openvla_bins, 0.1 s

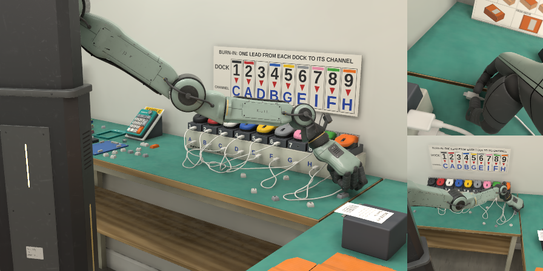R 435 158 1590, 24 84 48, 63 24 -73, 0, tips 22 42 128, 25 70 131, 8 52 78, -13 49 70. Base. Camera 552, 0 -97 -24

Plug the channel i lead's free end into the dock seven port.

128 113 125 127 127 126 0 129 129 127 128 127 127 128 128 128 128 129 127 128 128 128
